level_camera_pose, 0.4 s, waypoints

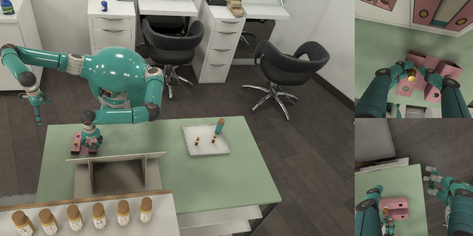R -549 1116 1001, 7 99 8, -8 -7 99, 126, tips 0 -75 145, 12 74 147, -12 74 147. L -285 1215 885, -1 100 7, -95 1 -31, 15, tips 0 18 145, 12 -8 146, -12 -19 146. Base. Camera 1265, 10 73 68, 99 -13 0
R363779500507599508492493599126t500500500i500500500m500500500 L429804471499600507405501469015t500500500i500500500m500500500 B500500500

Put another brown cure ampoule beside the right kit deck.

Ri500499500 L430797472499600507405501469038t500509501i500480501m500492500
